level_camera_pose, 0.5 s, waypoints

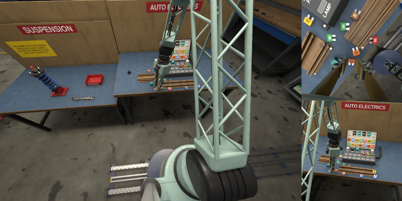R 62 692 650, -13 99 -8, 55 0 -84, 38. Base. Camera 1585, 0 82 57, 100 0 0
R515673413487599492555500416038 B500500500

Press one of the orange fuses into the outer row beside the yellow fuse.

R515677413487599492555500416038
